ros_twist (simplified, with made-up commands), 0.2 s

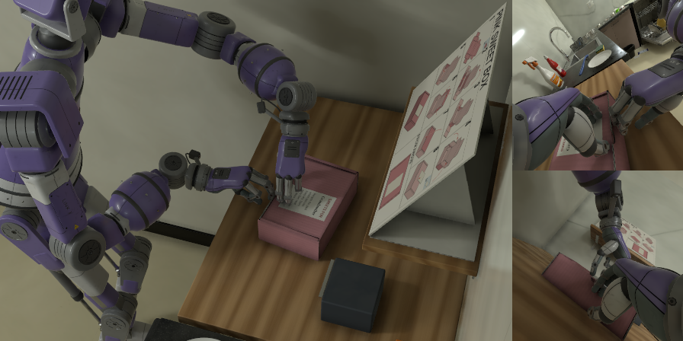R 465 -4 882, 70 -6 -71, 71 -6 70, 26, tips 15 26 124, 24 67 125, 6 68 125, -10 40 66. L 521 -11 923, 1 -1 -100, 0 100 -1, 42, tips 15 -18 124, 24 -76 125, 6 -74 125, -10 -40 66. Base. Camera 665 -1230 2304, -12 67 -73, 99 13 -4

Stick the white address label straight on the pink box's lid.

right_twist: {linear: {x: -0.092, y: -0.078, z: 0.107}, angular: {x: 0.01, y: 0.11, z: 0.06}}
right_gripper: {position: 0.049}
right_thumb: {thumb_x: 0.000, thumb_y: -0.057, thumb_z: 0.000}
right_index: {index_x: 0.000, index_y: 0.055, index_z: 0.000}
right_middle: {middle_x: 0.000, middle_y: 0.055, middle_z: 0.000}
right_ring: {ring_x: 0.000, ring_y: 0.000, ring_z: 0.000}
left_twist: {linear: {x: -0.002, y: 0.010, z: 0.074}, angular: {x: -0.01, y: 0.00, z: 0.02}}
left_gripper: {position: 0.064}
left_thumb: {thumb_x: 0.000, thumb_y: 0.037, thumb_z: 0.000}
left_index: {index_x: 0.003, index_y: -0.037, index_z: 0.000}
left_middle: {middle_x: 0.005, middle_y: -0.058, middle_z: -0.001}
left_ring: {ring_x: 0.000, ring_y: 0.000, ring_z: 0.000}
cmd_vel: {linear: {x: 0.000, y: 0.000}, angular: {z: 0.00}}
